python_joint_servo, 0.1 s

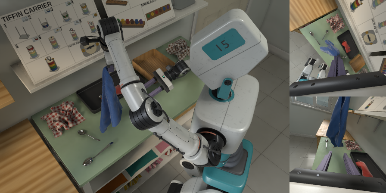R joints 43 56 -50 137 -130 43 17, 452 -40 962, 56 73 -41, 81 -57 9, 49. L joints 138 19 -103 55 -51 100 83, 517 110 1247, 23 -24 -94, 63 -70 33, 2. Torso joints 290. Base. Camera 51 764 1942, 29 -61 -74, -90 -43 0
right.servo_j([0.759, 0.985, -0.871, 2.384, -2.261, 0.753, 0.304])
right.gripper.move(0.049)
left.servo_j([2.415, 0.338, -1.792, 0.957, -0.889, 1.741, 1.448])
left.gripper.move(0.002)
torso.move(0.290)
base.move(0.000, 0.000, 0.000)

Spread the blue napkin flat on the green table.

right.servo_j([0.753, 0.964, -0.877, 2.380, -2.298, 0.772, 0.317])
left.servo_j([2.426, 0.346, -1.805, 0.967, -0.883, 1.728, 1.555])
left.gripper.move(0.003)
